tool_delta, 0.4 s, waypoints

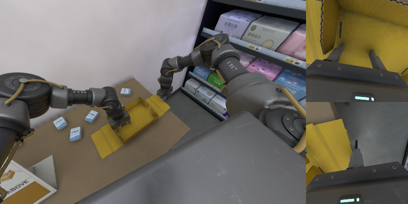R 82 651 511, 0 100 0, 77 0 64, 0. L -192 650 292, -1 100 1, 78 0 63, 76. Base. Camera 665, 0 80 60, 100 0 0

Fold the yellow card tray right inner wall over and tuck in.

R501490477 L499499513500500500501 B500500500
